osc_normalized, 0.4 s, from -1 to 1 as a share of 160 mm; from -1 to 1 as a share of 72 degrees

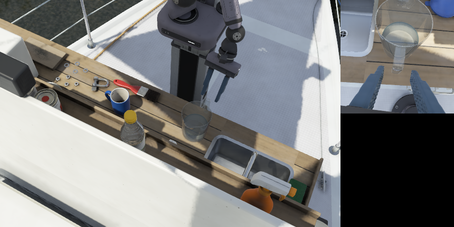R 320 259 993, 48 -4 -88, -7 -100 0, 52. Camera 1170 493 2225, -48 -23 -85, -47 88 2

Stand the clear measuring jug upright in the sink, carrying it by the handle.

[0.130, -0.007, -0.224, 0.000, 0.000, 0.000, 0.19]
